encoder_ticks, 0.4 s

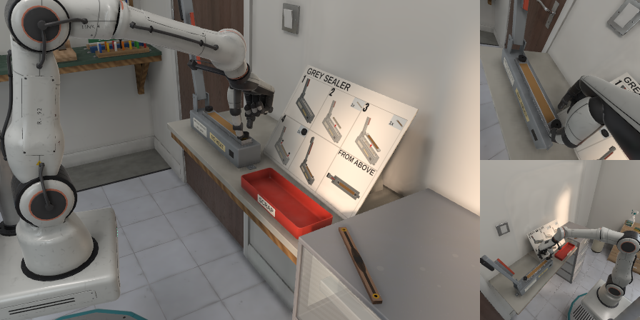R joints -15 4 106 17 48 -61, 585 230 108, 0 1 -100, 69 72 1, 32, tips 16 27 177, 21 100 178, 9 61 105, -14 57 94, -30 55 85. Torso joints 349. Base. Camera 255 -847 592, 25 85 -47, 96 -28 0
1882,2091,3253,2238,2593,1352,32,16,27,177,21,100,178,9,61,105,-14,57,94,-30,55,85,349,0,0,2048

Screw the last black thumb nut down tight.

1925,2044,3309,2268,2607,1288,25,22,34,177,21,100,178,9,61,105,-14,57,93,-30,55,85,349,0,0,2049
